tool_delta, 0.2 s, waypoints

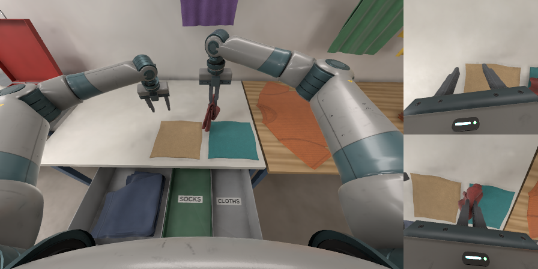R 55 435 533, 1 100 0, 100 -1 1, 10. L -218 496 568, -5 97 26, 98 0 18, 71. Base. Head 0 51. Camera 793, 0 79 62, 100 0 0

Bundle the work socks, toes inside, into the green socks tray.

R501500501500500501497 L500500500501501500500 B493500500 E500499
